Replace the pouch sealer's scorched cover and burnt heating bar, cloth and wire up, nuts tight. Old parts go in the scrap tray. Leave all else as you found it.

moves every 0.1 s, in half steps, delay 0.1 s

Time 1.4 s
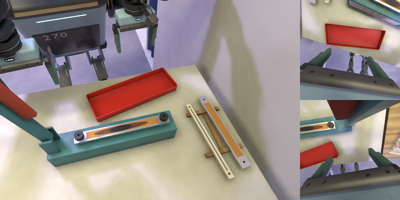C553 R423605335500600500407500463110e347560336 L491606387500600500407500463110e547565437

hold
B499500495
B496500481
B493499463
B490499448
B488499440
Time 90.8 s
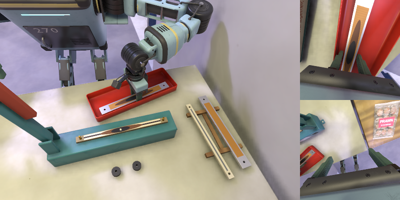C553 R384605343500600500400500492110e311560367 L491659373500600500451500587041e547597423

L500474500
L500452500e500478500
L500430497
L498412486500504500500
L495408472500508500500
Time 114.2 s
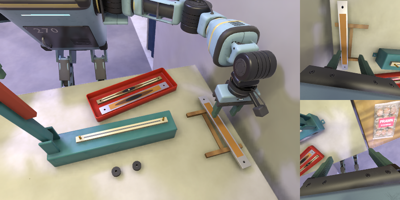C553 R384605343500600500400500492110e311560367 L566632337499600501401499485053e541588409

L518518502499476499500
L506514500500486497500
hold
L499500499500500500500
hold
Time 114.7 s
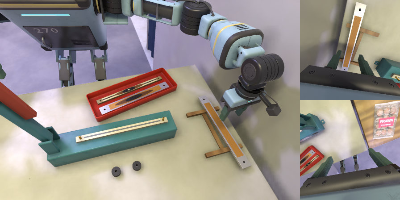C553 R384605343500600500400500492110e311560367 L572636338500600500406500467053e541589408

L500500500
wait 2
L500508500
L500520500
L500540500
L499556501
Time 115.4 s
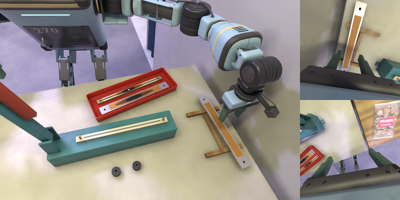C553 R384605343500600500400500492110e311560367 L572639338500600500406500467053e541590408

L499562501
L500560500
L500548500
L500536500
L500526500
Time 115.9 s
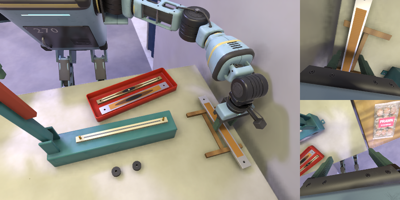C553 R384605343500600500400500492110e311560367 L571653338500600500406500467053e541596408

L500520500
L500510500
hold
hold
L500500500500502500495
hold
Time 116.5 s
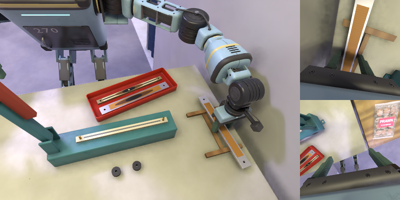C553 R384605343500600500400500492110e311560367 L571657338500600500406500467053e541598408

L500500500500500500495
L500500500500498500495
L500500500500500500495
L500500500500500500495
L500500500500500500495
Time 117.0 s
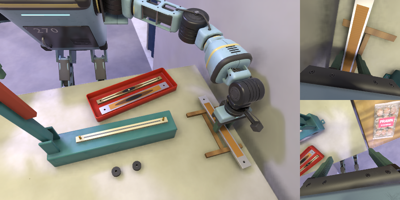C553 R384605343500600500400500492110e311560367 L571657338500600500406500467040e541598408

L500500500500500500495
L500500500500500500495
hold
L500500500500500500495
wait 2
L500488500
L500476500
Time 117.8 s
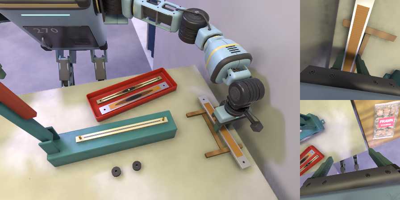C553 R384605343500600500400500492110e311560367 L571657338500600500406500467035e541598408

L500460500e501478501
L500446500
L500438500
L497436500
L489438497500508500500
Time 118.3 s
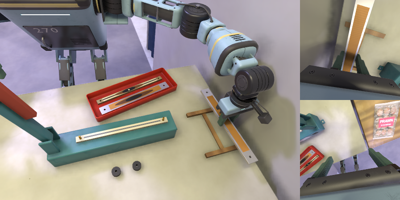C553 R384605343500600500400500492110e311560367 L571644338500600500406500467035e541593409

L476442495500518500500
L461454493501528501500
L449468493501532501500
L441482493500534500500
L438492493500534500500e505494509
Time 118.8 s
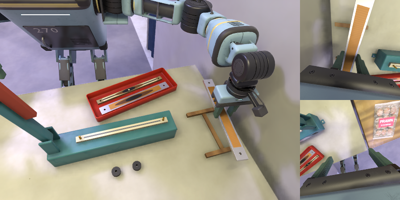C553 R384605343500600500400500492110e311560367 L562632337500600500401500489035e542588409

L438496493501534501500e500496503
L437498491501534501500e500498500
L437500491501536501500e499498499
L437500491499536501500
L437498491499534501500
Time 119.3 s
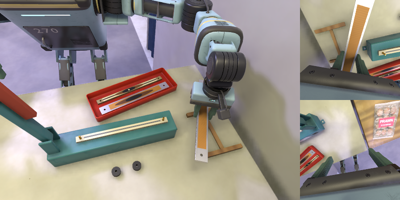C553 R384605343500600500400500492110e311561367 L545631334500600500403500522035e542588410

L437498491501534501500
L437500491501534501500
L438500493500534500500
L437500494500534500500
L435498493500534500500
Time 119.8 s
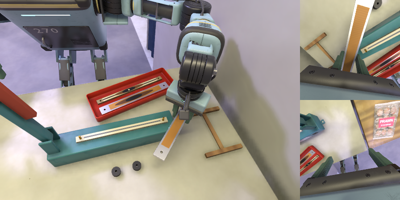C553 R384605343500600500400500492110e311561367 L527631332500600500415500553035e540588407

L437498491501534501500e489490483
L438500493501536501500
L438498493500536500500
L437500491500534500500
L437500491500534500500
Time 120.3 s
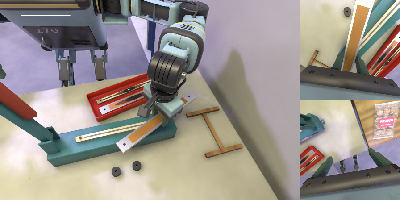C553 R384605343500600500400500492110e311560367 L510631330500600500437500578035e537587401

L437500491500534503500
L437498491500534503500
L437498494500534500500
L437500494500528500500e475494471
L441502493500522500500e477490475
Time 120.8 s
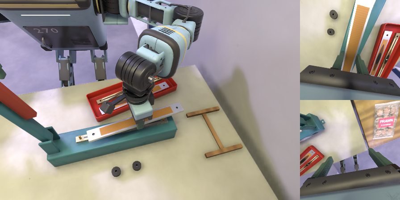C553 R384605343500600500400500492110e311560367 L493631328500600500465500594035e531587394

L455506493e479496478
L469512496
L482516498
L493516498
L497510500
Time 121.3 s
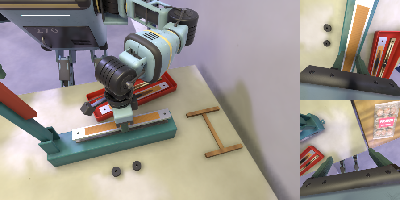C553 R384605343500600500400500492110e311560367 L483634326500600500472500596035e527587389

L500502500500502500500
hold
hold
hold
L499504501
L499510501499498501500
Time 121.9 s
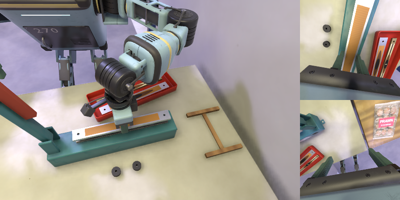C553 R384605343500600500400500492110e311560367 L483635326500600500473500596035e526588389

L501512501
L501510501
L500510500
L500508500
L500506500
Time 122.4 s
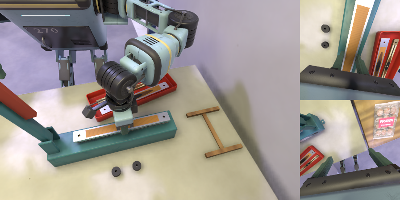C553 R384605343500600500400500492110e311560367 L483638327500600500472500596035e527589389

L500504500
L499502501
L499502501500502500500
L500502500501500501500
L501502501501498501500
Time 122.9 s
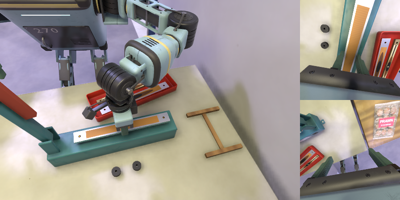C553 R384605343500600500400500492110e311560367 L483639327500600500473500596035e527590389

L501502501
L500502500500500500500
L500502500
L500502500
L500504500
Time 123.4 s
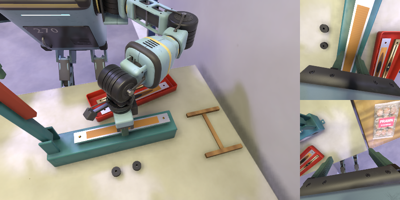C553 R384605343500600500400500492110e311560367 L483640327499600500473500596035e527590389

L500504500
hold
hold
L500502500500500500510
hold
hold
